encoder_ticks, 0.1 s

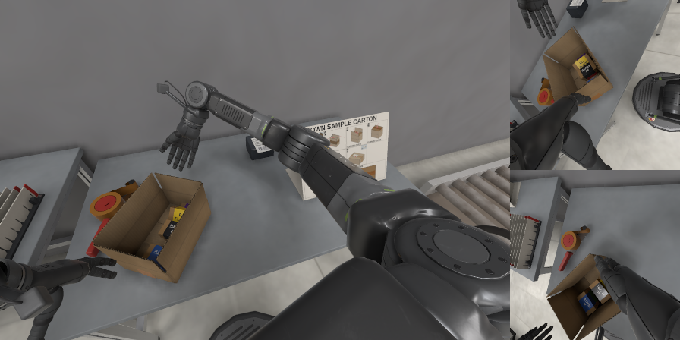R joints 70 22 -56 60 93 -85 67, 549 -46 289, -51 75 -42, 62 -1 -78, 30, tips 56 104 74, 27 144 96, 4 153 102, -17 142 101, -39 123 85. L joints 54 57 -56 133 73 -94 25, 302 206 238, -31 29 -91, -68 60 42, 96, tips 17 31 114, 24 -125 114, 4 -148 107, -17 -139 103, -31 -110 98. Torso joints 368. Base. Head -32 46. Camera 61 -43 701, 58 -37 -72, -53 -85 0
2846,2300,1412,2734,3102,1079,2810,30,56,104,74,27,144,96,4,153,102,-17,142,101,-39,123,85,2668,2700,1416,3557,2875,979,2334,96,17,31,114,24,-125,114,4,-148,107,-17,-139,103,-31,-110,98,368,0,0,2048,1683,2572

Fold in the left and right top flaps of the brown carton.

2855,2240,1380,2624,3074,1061,2790,30,55,104,75,27,144,96,4,154,102,-18,145,97,-39,123,85,2608,2706,1385,3543,2806,1031,2318,96,17,31,114,24,-125,114,4,-148,107,-17,-139,103,-31,-110,99,368,0,0,2048,1685,2571
